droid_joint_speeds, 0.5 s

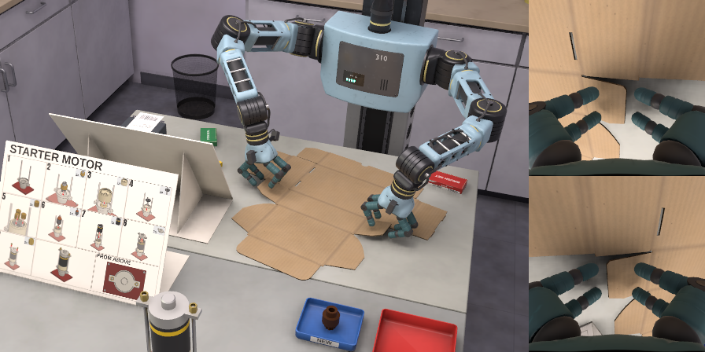R joints 111 33 -122 84 -60 62 137, 545 -131 12, 3 24 -97, 13 96 24, 40, tips 19 -28 113, 19 28 113, -19 28 113, -19 -28 113. L joints 88 36 -89 62 102 -85 -72, 589 210 13, -4 -24 -97, 13 96 -24, 39, tips 19 27 112, 19 -28 112, -19 -28 112, -19 27 111. Torso joints 601. Base. Camera 2009 495 1124, -76 -33 -56, -42 91 3

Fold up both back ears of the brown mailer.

[0.03, -0.17, 0.09, -0.09, 0.07, 0.04, 0.09, 0.64, 0.000, 0.000, 0.000, 0.000, 0.000, 0.000, 0.000, 0.000, 0.000, 0.000, 0.000, 0.000, 0.13, -0.07, -0.09, 0.11, 0.14, 0.03, 0.17, 0.64, 0.000, 0.000, 0.000, 0.000, 0.000, 0.000, 0.000, 0.000, 0.000, 0.000, 0.000, 0.000, -0.009, 0.000, 0.000, 0.000]
